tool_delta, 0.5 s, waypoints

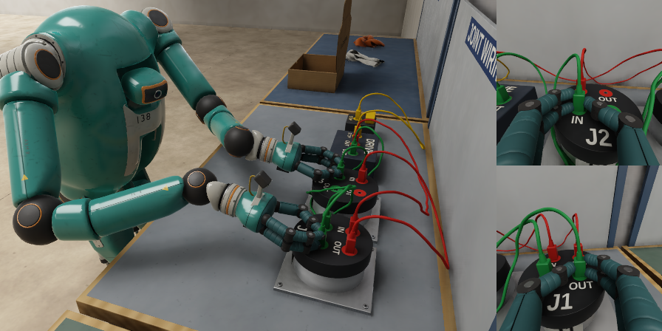R 117 439 527, 91 18 -38, -38 -2 -92, 10, tips 0 -13 143, 12 15 146, -12 15 146. L 197 441 753, 95 19 -25, -26 3 -96, 11, tips 0 13 143, 12 -15 145, -12 -14 146. Base. Camera 539, 0 49 87, 100 1 0

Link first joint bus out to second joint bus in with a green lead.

R497500502500500500511t500495500i500505500m500506500 L496500502500499500510t500505500i500495500m500495500 B500500500
